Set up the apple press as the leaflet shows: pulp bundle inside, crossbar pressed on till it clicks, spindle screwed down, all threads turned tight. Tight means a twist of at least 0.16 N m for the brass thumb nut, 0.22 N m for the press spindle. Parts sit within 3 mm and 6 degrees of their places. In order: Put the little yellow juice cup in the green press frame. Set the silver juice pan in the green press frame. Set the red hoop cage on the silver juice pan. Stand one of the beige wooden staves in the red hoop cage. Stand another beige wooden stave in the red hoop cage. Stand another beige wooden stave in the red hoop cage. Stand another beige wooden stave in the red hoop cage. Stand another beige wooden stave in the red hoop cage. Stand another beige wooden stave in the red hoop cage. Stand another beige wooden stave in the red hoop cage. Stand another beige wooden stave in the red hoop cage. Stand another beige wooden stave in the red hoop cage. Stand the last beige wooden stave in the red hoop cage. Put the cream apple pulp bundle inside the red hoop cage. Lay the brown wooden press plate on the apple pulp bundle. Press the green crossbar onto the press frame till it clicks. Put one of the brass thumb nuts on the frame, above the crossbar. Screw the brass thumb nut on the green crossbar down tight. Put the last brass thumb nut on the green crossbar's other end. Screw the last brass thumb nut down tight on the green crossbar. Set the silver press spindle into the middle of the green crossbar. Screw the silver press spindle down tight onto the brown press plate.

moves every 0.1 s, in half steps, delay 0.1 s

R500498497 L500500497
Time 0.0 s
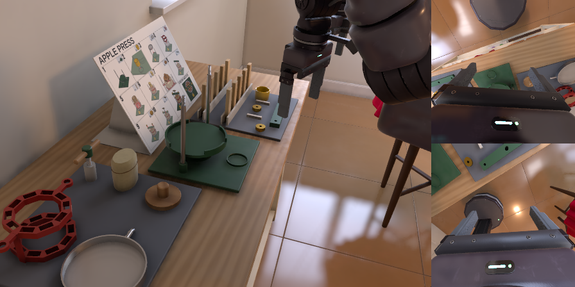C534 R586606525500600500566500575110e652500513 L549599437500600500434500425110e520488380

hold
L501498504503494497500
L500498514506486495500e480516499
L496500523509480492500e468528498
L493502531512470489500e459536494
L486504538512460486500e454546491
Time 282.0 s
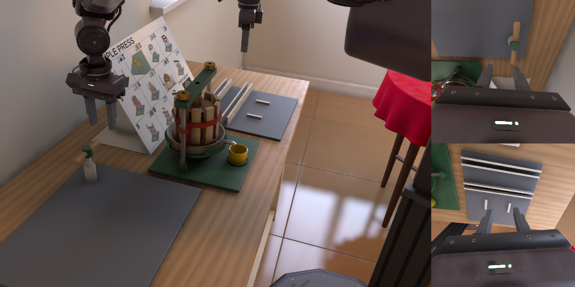C534 R529615563500600500511500599042e596515543 L438631457501600499406501534042e478525406

L467528476
L485522487499498501500
R504498499 L499512496
L504504499
hold
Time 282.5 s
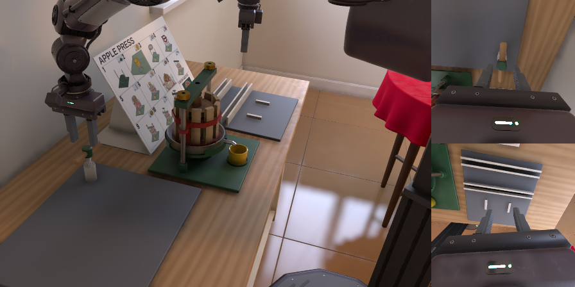C534 R529615563500600500511500599042e596515544 L430638452501600499405501530042e478530409

hold
hold
hold
hold
L506496500
hold
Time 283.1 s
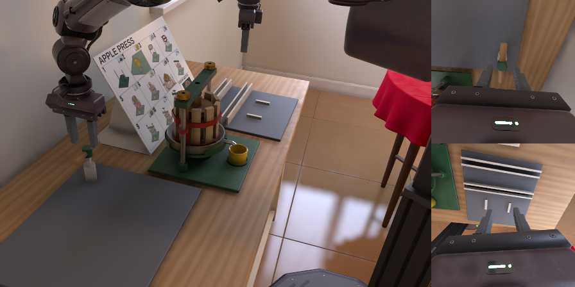C534 R529615563500600500511500599042e596515543 L430638452500600499405500530042e478530408

hold
hold
L504504499
L506512500
L506524500
L506532500501500501500
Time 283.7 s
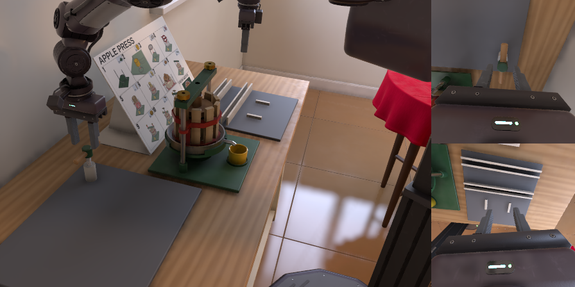C534 R529615563500600500511500599042e596515543 L430640452500600499405501530042e479531409

L507528499
L504514499
L504504499
hold
hold
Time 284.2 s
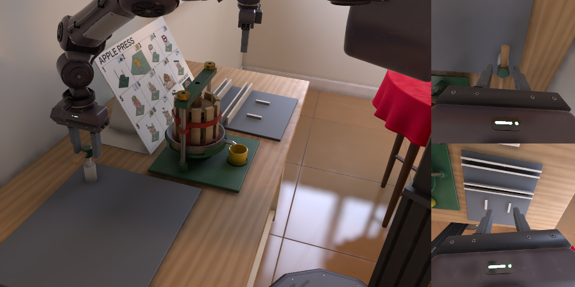C534 R529615563500600500511500599042e596515543 L431646452500600500405500530042e479535410

L503496500500500500472
hold
L504498499
hold
hold
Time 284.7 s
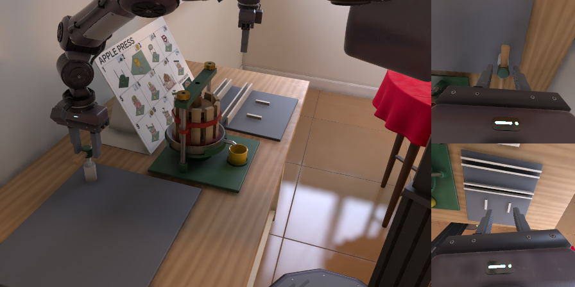C534 R529615563500600500511500599042e596515543 L431646452500600500405500530038e479535411

hold
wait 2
L504496499
L504488499
L503476500
L503452500
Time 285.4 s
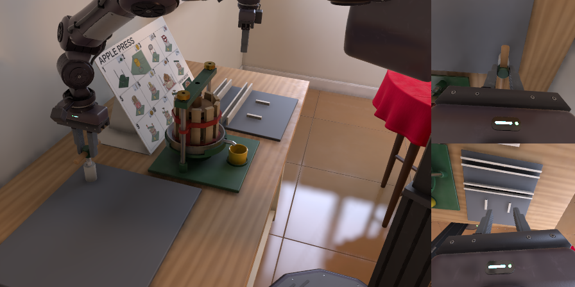C534 R529615563500600500511500599042e596515543 L431646452500600500405500530023e479534410

L506428500
L515412505
L528408512e496452481
L550414524
L567424533
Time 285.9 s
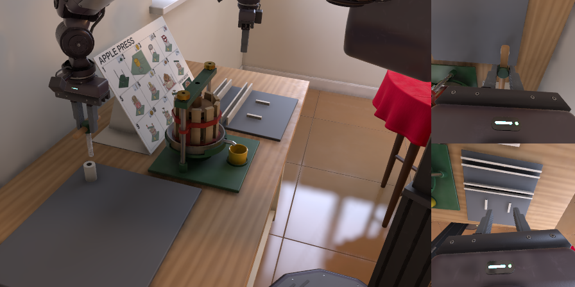C534 R529615563500600500511500599042e596515544 L433627453500600500405500530023e478524402

L575430539
L581434542
L582440544
L582442544e502470520
L585442544e505456528
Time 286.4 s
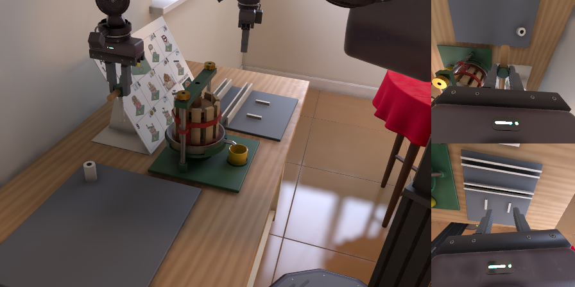C534 R529615563500600500511500599042e596515543 L453608464499600500405500530023e479516398

L585444544e507450534
L586448545e507460540
L586450545e510460546
L585456544e513460549
L582460544e517458550
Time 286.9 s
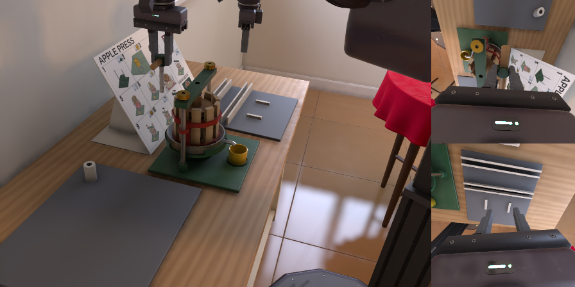C534 R529615563500600500511500599042e596515543 L476593477500600500405500530023e481504405

L574470538e518462549
L563482532e514476544
L545500521
L528512512
L513514505
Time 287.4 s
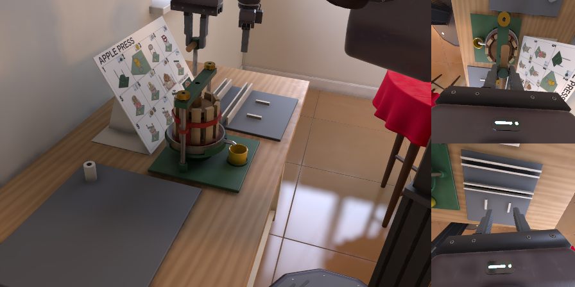C534 R529615563500600500511500599042e596515543 L494588486499600500405500530023e485496416

L506508500
L501502499
hold
hold
hold
hold
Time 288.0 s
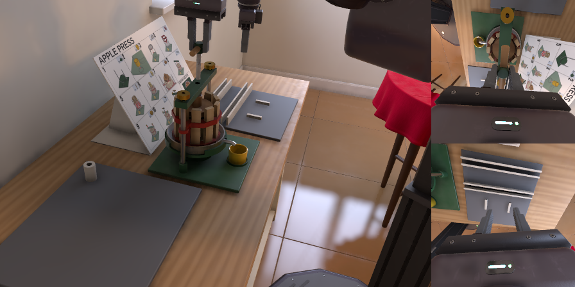C534 R529615563500600500511500599042e596515543 L495590487500600500405500530023e484497417

hold
L501500499
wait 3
L503500497
L501502499
L500506497
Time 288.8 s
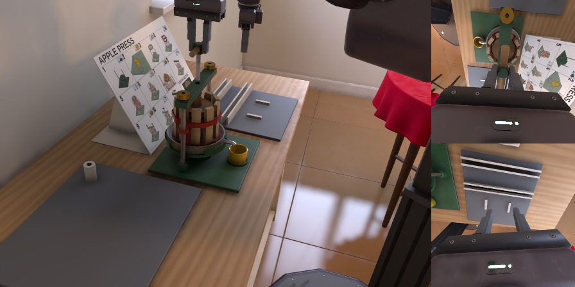C534 R529615563500600500511500599042e596515543 L495591487500600500405500530023e484498417

L500508497
L503510497501498499500
L504510499
L503506497500500500500
L501502499
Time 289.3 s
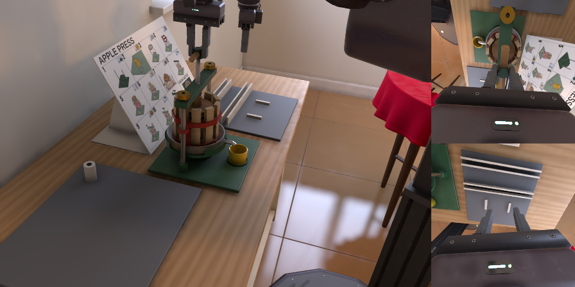C534 R529615563500600500511500599042e596515543 L495594487501600500404500529023e484499417

hold
hold
hold
L501504499500540500500
L501504499501578501500e508486512
L501504499501590501500
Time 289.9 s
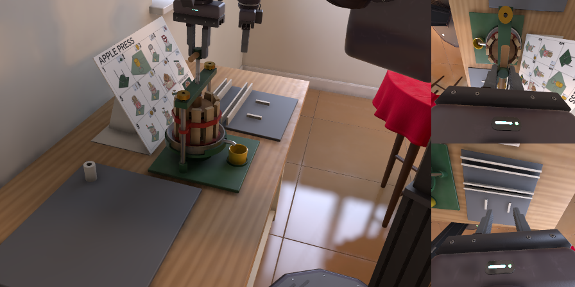C534 R529615563500600500511500599042e596515543 L495594487501600500409501541023e484499417

L501504499501592501500
L501504499501592501500
L501504499501592501500
L501504499501590501500e500502506
L501504499503592503500
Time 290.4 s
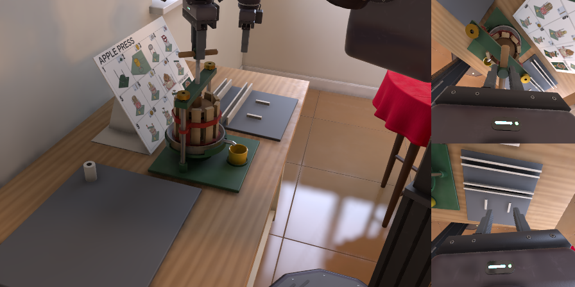C534 R529615563500600500511500599042e596515543 L495594487501600500472501596023e486495419

L501504499503592503500
L501504499501592501500e498506504
L501504499501592501500
L501504499501584501511
L501504499501552501500e498506504
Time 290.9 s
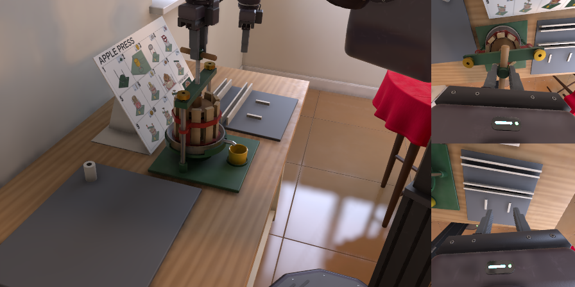C534 R529615563500600500511500599042e596515543 L495594487500600500555500583023e486495419

L501504499503518500500
L501504499503504500500
hold
hold
L504494499
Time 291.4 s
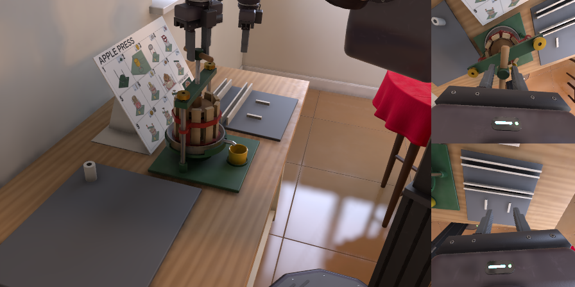C534 R529615563500600500511500599042e596515543 L494595487500600500573499568034e485495418

L504474499
L501458499499500501500
L501460499
L506472500500500500466
L523484504
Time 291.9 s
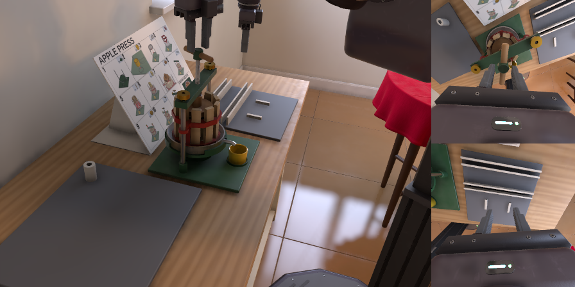C534 R529615563500600500511500599042e596515543 L494588487500600500573500568034e486492417

L535492505
L544498506
L542502507
L528508504
L511514500
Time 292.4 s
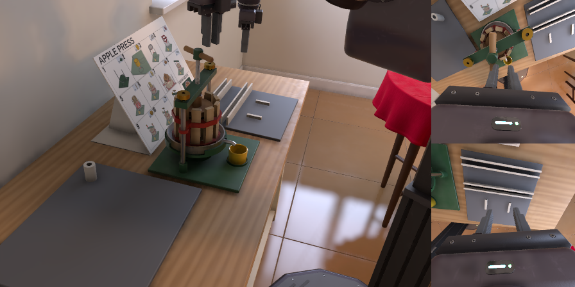C534 R529615563500600500511500599042e596515543 L503587488500600500573500568011e487492420

L500524497e501506513
L499532496
L503526494
L504516493
L503506494
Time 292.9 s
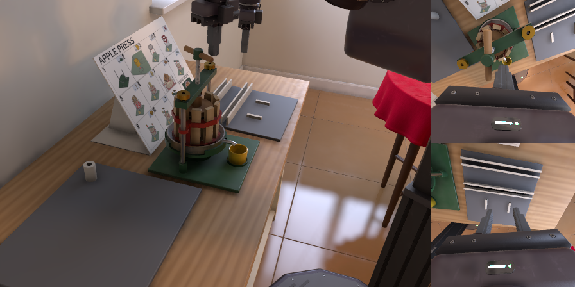C534 R529615563500600500511500599042e596515543 L504593488500600500573500568000e487494422

hold
hold
L501498483
L495498469
L483500458
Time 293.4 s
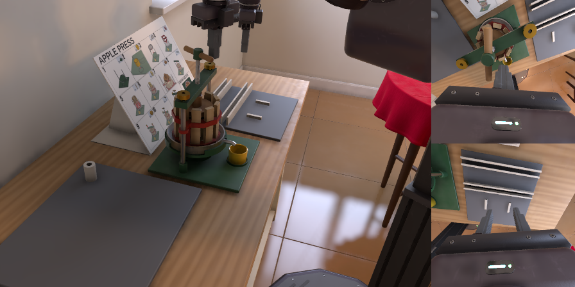C534 R529615563500600500511500599042e596515543 L504594486500600500573500568000e486494420

L469500455
L456502465
L447502481
L446500504
L451500524
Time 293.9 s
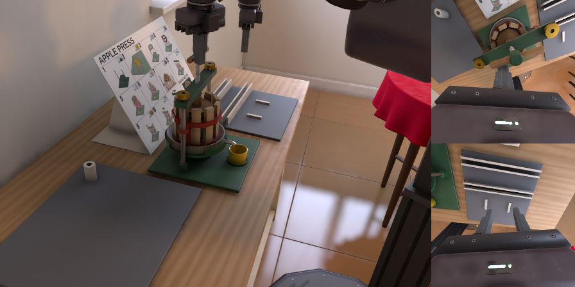C534 R529615563500600500511500599042e596515543 L494595478500600500573499568000e484496409

L463500540
L479500550e509496557
L500500555
L518498554
R504498499 L538498544
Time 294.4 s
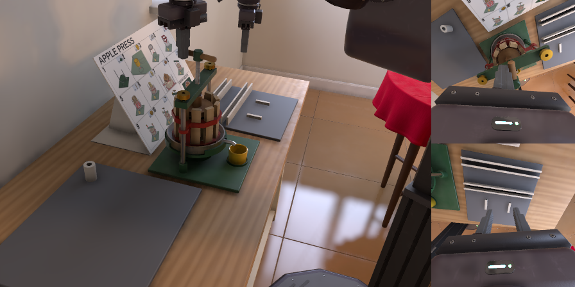C534 R529615563500600500511500599042e596515543 L486595489500600500573500568000e485496420

L551500531
L558500512
L560500493
L552500473
L542500458
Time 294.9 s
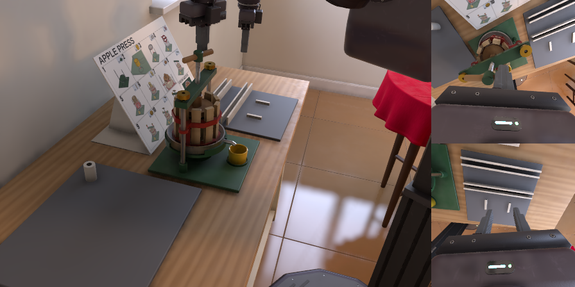C534 R529615563500600500511500599042e596515543 L498596495500600500573500568000e487496427

L524500447
L505502441e491496459
L485502443
L469500452
L453500467
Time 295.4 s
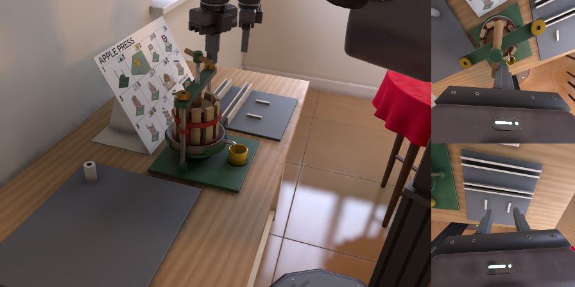C534 R529615563500600500511500599042e596515543 L502596482500600501573500568000e485496416

L445502486
L446502507
L452500525
L465500541
L480500552
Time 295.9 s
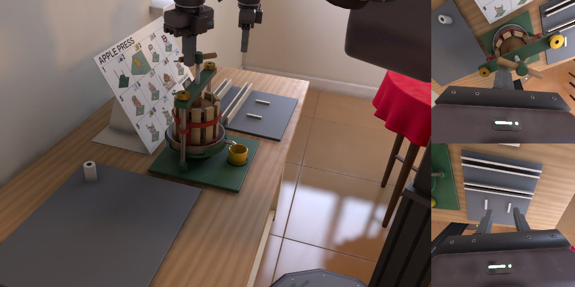C534 R529615563500600500511500599042e596515543 L488597480501600500573499568000e484497412

L501500557
L521498554
L538498544e515498551
L550498530
L558500509
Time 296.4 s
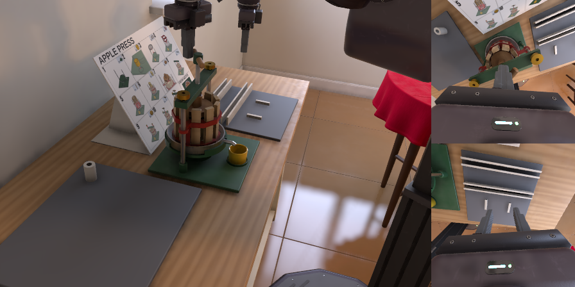C534 R529615563500600500511500599042e596515543 L489597494500600500573500568000e486497425

L560500491
L552500471
L541500456
L523500446
L503500442
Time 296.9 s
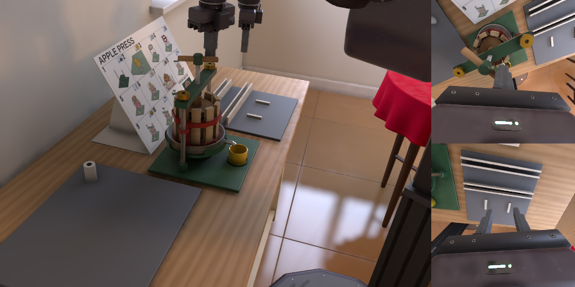C534 R529615563500600500511500599042e596515543 L503598491500600500573500568000e486497424

L483502444e492498456
L468502454
L453500467
L445500486
L445500508
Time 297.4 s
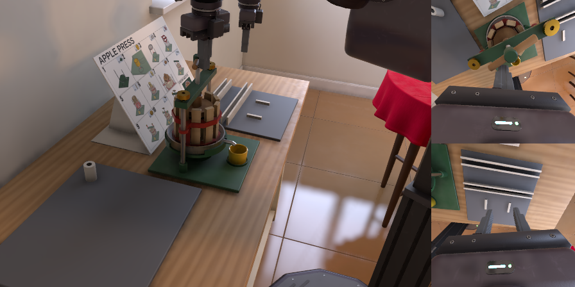C534 R529615563500600500511500599042e596515543 L497598478500600501573499568000e483498411

L451502527
L467502544
L484500553
L502498555
L521498552
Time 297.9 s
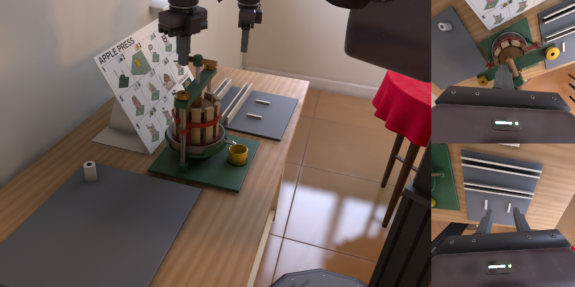C534 R529615563500600500511500599042e596515543 L486599486501600500573500568000e484499418

L540498542
L554500529e513498540
L561500509
L558500489
L551500469
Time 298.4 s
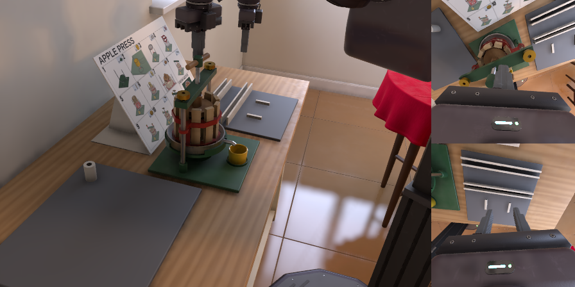C534 R529615563500600500511500599042e596515543 L496599496500600500573500568000e487498428

L538500456
L520500445
L502500441
L481502444
L465502454
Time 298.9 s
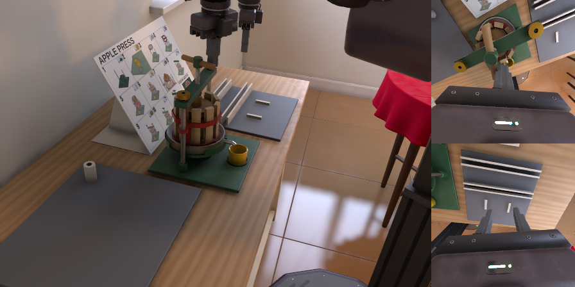C534 R529615563500600500511500599042e596515543 L503599484500600501573500568000e484499419

L453502470e498500474
L445500488
L446500512
L452500528
L466500543
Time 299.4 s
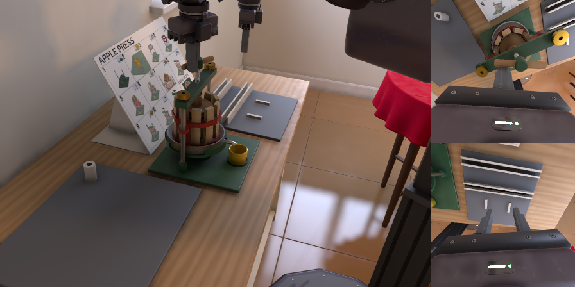C534 R529615563500600500511500599042e596515543 L490600479501600500573499568000e483499411

L483500552
L497500544
L508494529
L507472507
L504452493501500501538
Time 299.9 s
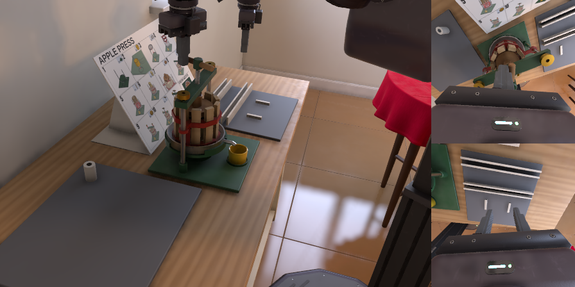C534 R529615563500600500511500599042e596515543 L486600490500600500573500568000e484500421

L517458486
L536476486
L544490489e505492506
L541500491
L526502495
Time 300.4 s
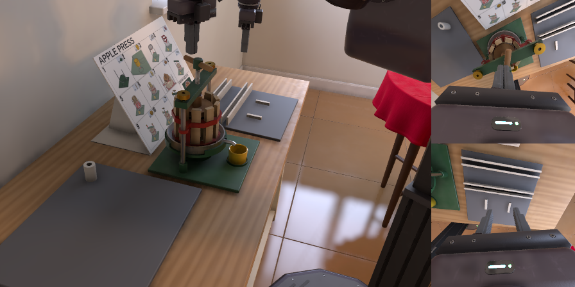C534 R529615563500600500511500599042e596515543 L492592487500600501573500568008e485496418

L510498496
L503498497
hold
hold
hold
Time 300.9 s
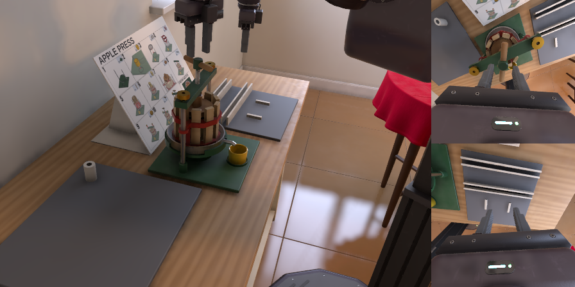C534 R529615563500600500511500599042e596515543 L495592487500600500573500568038e485496418

L501504499500498500500
L501514499
L501526499500498500500
L503534497
L503528497
L503518500
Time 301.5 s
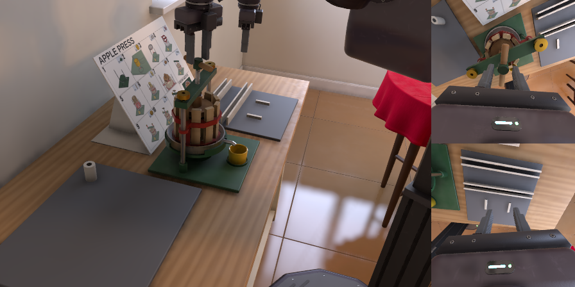C534 R529615563500600500511500599042e596515543 L495598487500600500572500569038e484498419

L503506500500500500500
hold
hold
L503498497500500500476
hold
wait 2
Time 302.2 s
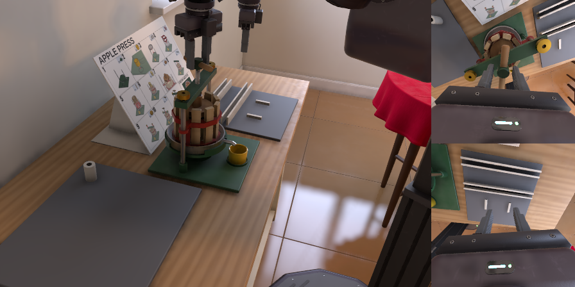C534 R529615563500600500511500599042e596515543 L495600487500600500572500569038e484500420

hold
hold
hold
hold
L501498499500506500500
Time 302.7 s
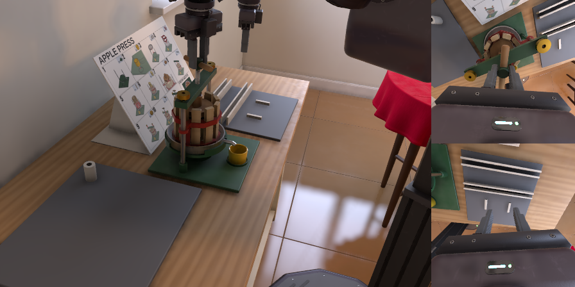C534 R529615563500600500511500599042e596515543 L495600487500600500572500569023e484500419

L501500499500540500500
L501500499500574500500e501500507
L501500499500588500500
L501500499501592501500e503498509
L503500500501592501500e498508504
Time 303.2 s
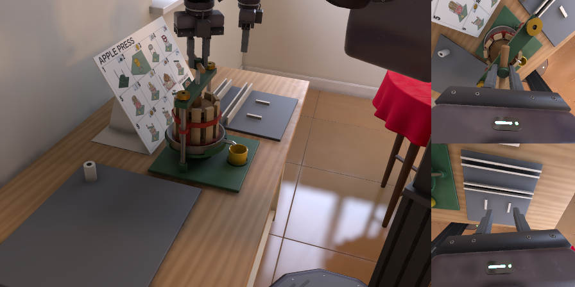C534 R529615563500600500511500599042e596515543 L495600487500600500598500520023e484499420

L503500500501590501500
L503500500501584501500
L501500499500576500500e498508507
L501498499500558500500
L501498499500540500500
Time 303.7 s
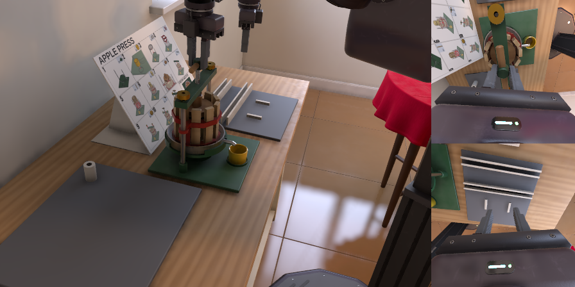C534 R529615563500600500511500599042e596515543 L495601487500600500585500447024e484499420

L501498499500528500500
L501498499500518500500
L501498499500512500500
hold
hold
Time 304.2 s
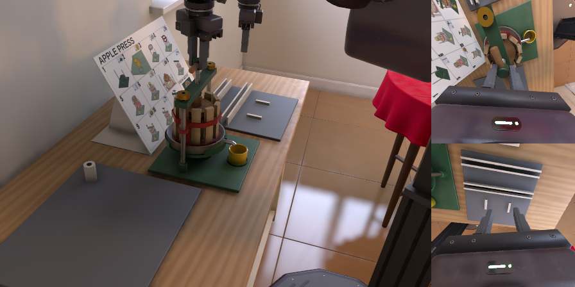C534 R529615563500600500511500599042e596515543 L495601487500600500575500434023e484499420

L501498499501506501521
hold
hold
hold
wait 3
L504492499
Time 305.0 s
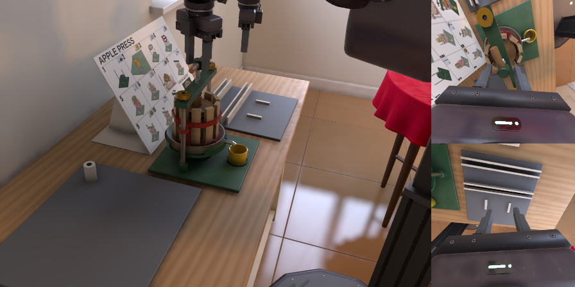C534 R529615563500600500511500599042e596515543 L494601487500600500573500432044e484499420

L504484499
L504466496
L510450490
L528448471
L548454449
